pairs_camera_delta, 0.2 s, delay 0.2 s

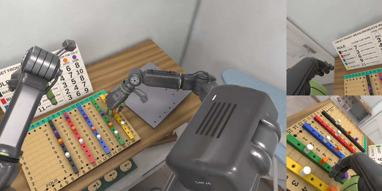R -134 80 1076, -12 54 83, -82 43 -39, 29, tips 15 25 124, 24 68 125, 7 69 125, -10 40 59, -22 39 53. L -315 -9 673, -7 59 80, 85 46 -26, 96, tips 15 12 123, 21 -106 124, 4 -106 125, -13 -107 122, -28 -104 102. Base. Camera 988, 7 -59 -81

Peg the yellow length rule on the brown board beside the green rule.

R: position x=+7 y=-55 z=-79 rotation rx=-0.1 ry=+0.0 rz=-0.1 grip=-1 thumb thumb_x=+0 thumb_y=+1 thumb_z=+0 index index_x=+0 index_y=+0 index_z=+0 middle middle_x=+0 middle_y=-1 middle_z=+0 ring ring_x=+0 ring_y=+0 ring_z=+4 little little_x=+1 little_y=-1 little_z=+5 | L: position x=+0 y=+0 z=+0 | base forward=+0 left=+0 turn_left=+0.0
